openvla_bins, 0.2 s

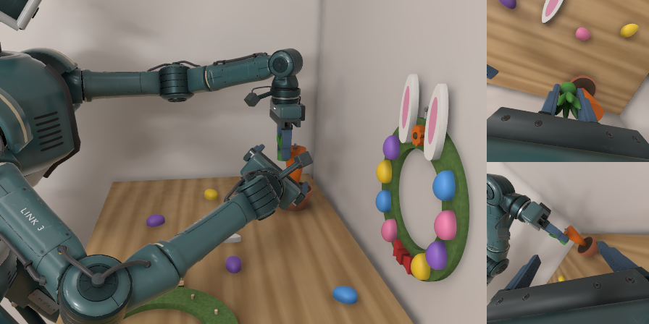R 80 13 972, 27 -22 94, 76 65 -7, 110. L 96 -24 1103, 0 95 32, -17 -32 93, 30. Base. Camera 1317, 0 -94 -33

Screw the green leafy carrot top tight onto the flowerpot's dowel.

134 138 161 103 133 104 255 127 110 135 129 59 105 60 128 128 128
